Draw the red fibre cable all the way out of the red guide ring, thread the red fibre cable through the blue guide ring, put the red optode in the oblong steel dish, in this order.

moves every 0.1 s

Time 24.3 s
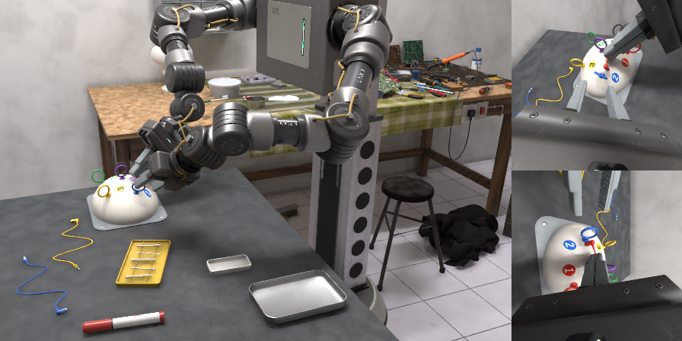C523 R426628548446558439455419463000e438554640 L437627531431559542570540559036e544590519

hold
hold
hold
hold
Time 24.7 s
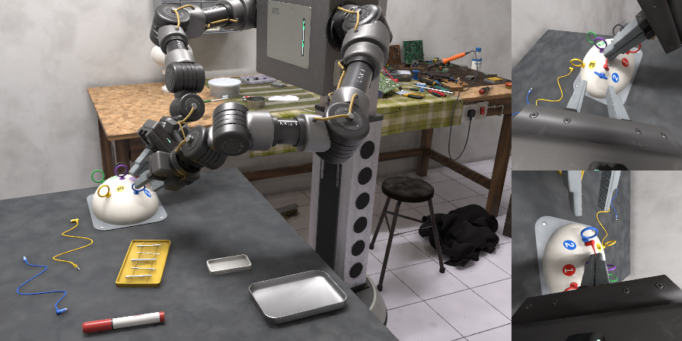C523 R426628548446558439455419463000e438554640 L437627531431559542570540559036e544590519

hold
hold
hold
hold
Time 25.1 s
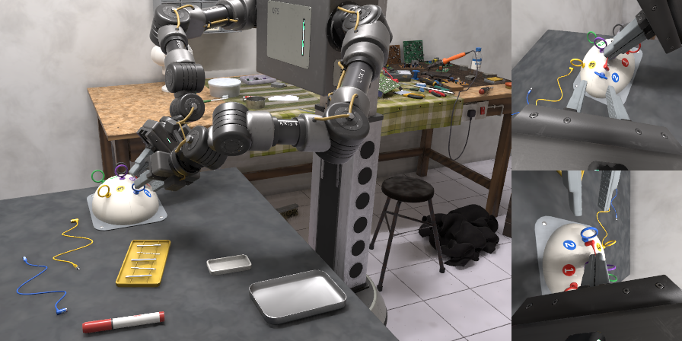C523 R426628548446558439455419463000e438554640 L437627531431559542570540559036e544590519

hold
hold
hold
hold
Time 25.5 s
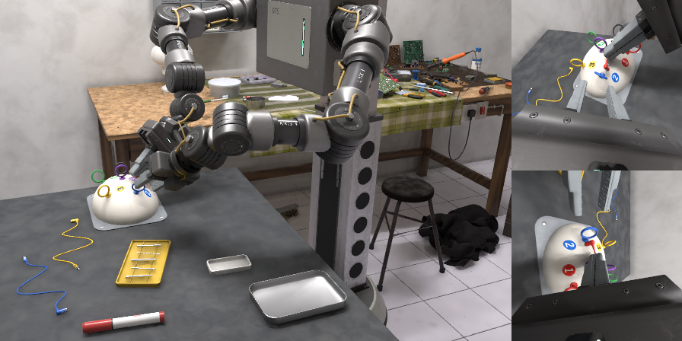C523 R426628548446558439455419463000e438554640 L437627531431559542570540559036e544590519

hold
hold
hold
hold
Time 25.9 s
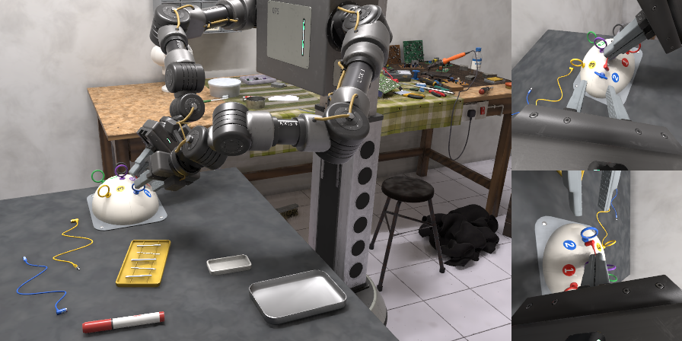C523 R426628548446558439455419463000e438554640 L437627531431559542570540559036e544590519

hold
hold
hold
hold
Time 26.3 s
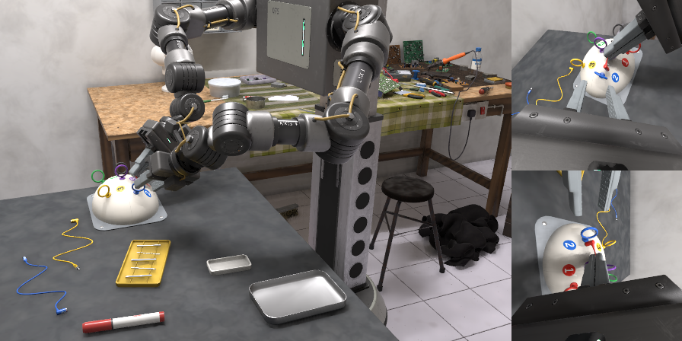C523 R426628548446558439455419463000e438554640 L437627531431559542570540559036e544590519

hold
hold
hold
hold
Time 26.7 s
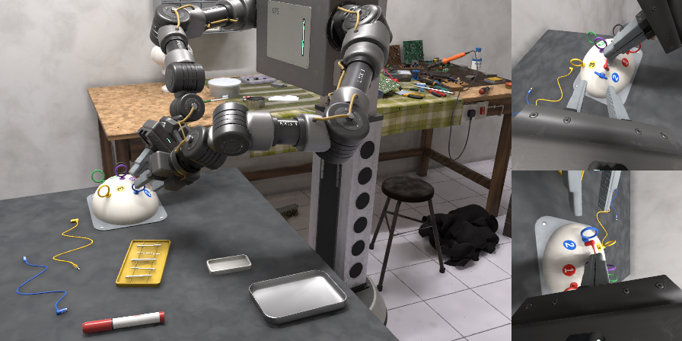C523 R426628548446558439455419463000e438554640 L437627531431559542570540559036e544590519

hold
hold
hold
hold
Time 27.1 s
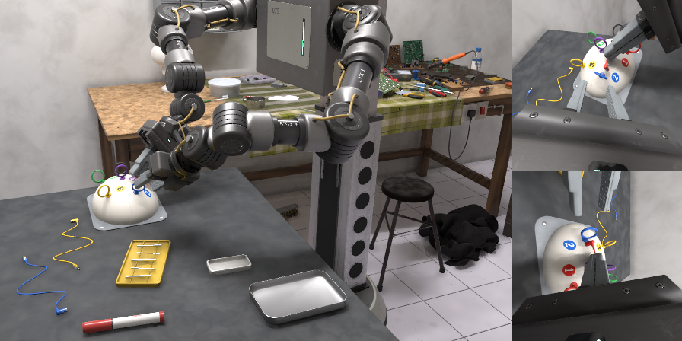C523 R426628548446558439455419463000e438554640 L437627531431559542570540559036e544590519

hold
hold
hold
hold
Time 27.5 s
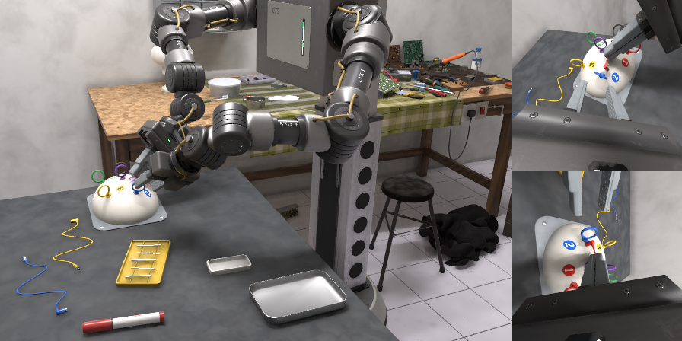C523 R426628548446558439455419463000e438554640 L437627531431559542570540559036e544590519

hold
hold
hold
hold
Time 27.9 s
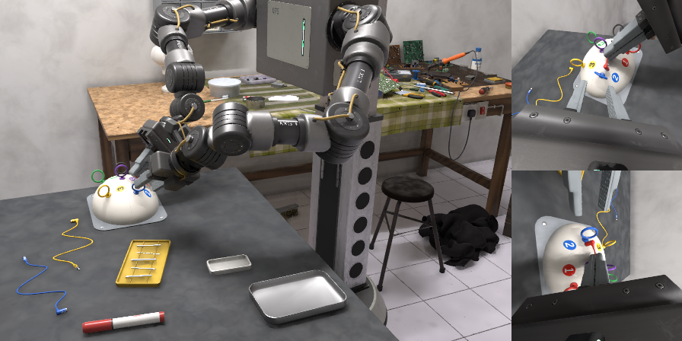C523 R426628548446558439455419463000e438554640 L437627531431559542570540559036e544590519

hold
hold
hold
hold
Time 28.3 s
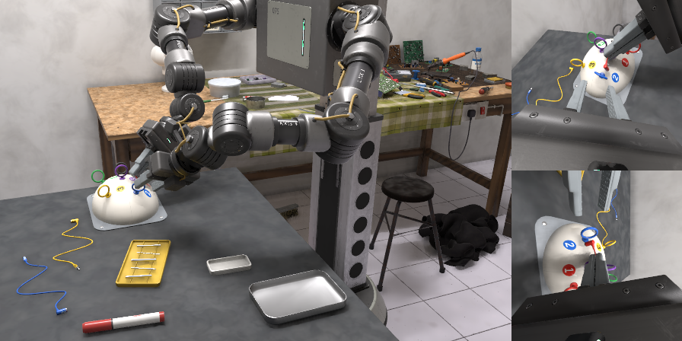C523 R426628548446558439455419463000e438554640 L437627531431559542570540559036e544590519

hold
hold
hold
hold
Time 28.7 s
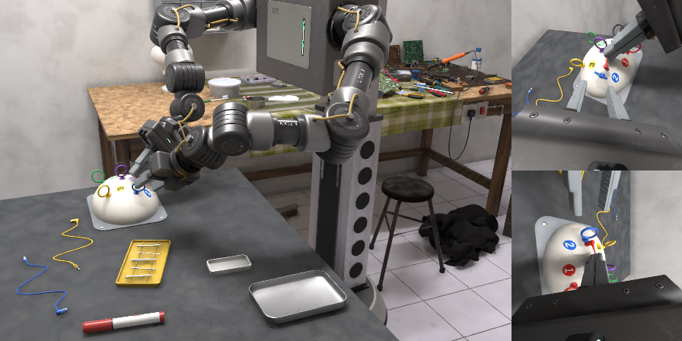C523 R426628548446558439455419463000e438554640 L437627531431559542570540559036e544590519

hold
hold
hold
hold
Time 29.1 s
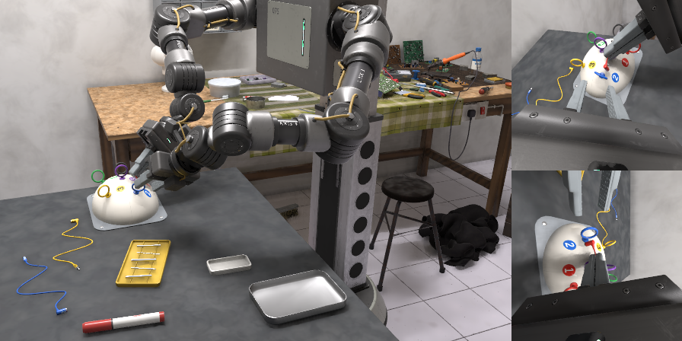C523 R426628548446558439455419463000e438554640 L437627531431559542570540559036e544590519

hold
hold
hold
hold
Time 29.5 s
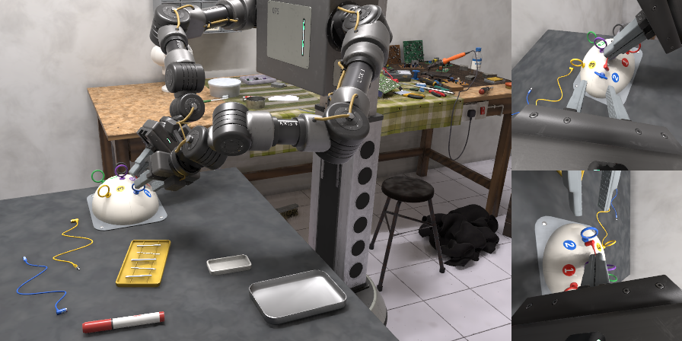C523 R426628548446558439455419463000e438554640 L437627531431559542570540559036e544590519

hold
hold
hold
hold
